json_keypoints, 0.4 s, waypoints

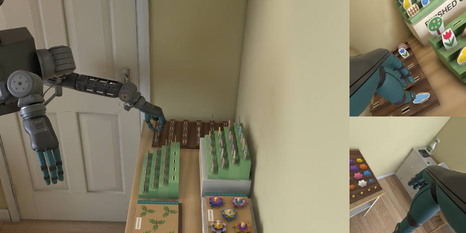R 611 69 463, 0 0 -100, 100 0 0, 96, tips 15 -12 123, 21 106 124, 4 106 125, -13 107 122. L 71 638 91, 6 11 -99, -52 -85 -12, 15, tips 15 -31 125, 24 -62 126, 6 -62 125, -10 -40 66. Base. Camera 1518 -62 1151, -74 41 -53, 48 88 1
{"right": {"points": [611.2, 68.9, 583.1, 553.2, 68.9, 463.1, 669.2, 68.9, 463.1], "thumb": [14.9, -12.0, 123.1], "index": [21.1, 105.6, 124.2], "middle": [3.9, 106.3, 125.3], "ring": [-12.5, 106.7, 121.6]}, "left": {"points": [64.0, 625.7, 209.8, 62.1, 623.4, 88.5, 80.4, 653.5, 92.9], "thumb": [14.8, -31.4, 124.5], "index": [24.2, -61.8, 125.5], "middle": [6.1, -61.9, 125.2], "ring": [-9.9, -40.2, 65.8]}, "base": [0.0, 0.0, 0.000]}

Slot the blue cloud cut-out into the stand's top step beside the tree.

{"right": {"points": [611.1, 68.8, 583.0, 553.1, 68.9, 463.0, 669.1, 68.9, 463.0]}, "left": {"points": [64.0, 626.1, 184.7, 62.0, 623.9, 63.4, 80.4, 653.9, 67.8], "thumb": [14.8, -31.4, 124.8], "middle": [6.1, -62.6, 126.0], "ring": [-9.9, -40.2, 65.9]}, "base": [0.1, 0.2, 0.000]}
